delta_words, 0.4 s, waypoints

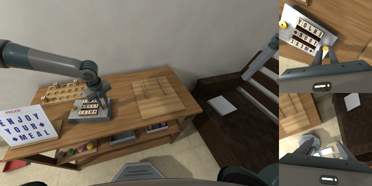R 448 254 286, 0 100 0, 97 0 -23, 100. L -211 532 354, 0 100 0, 72 0 69, 24. Base. Camera 587, 0 76 65, 100 0 0

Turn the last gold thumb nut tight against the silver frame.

R right 0 L right 0 cw 13 close 24 B500500500
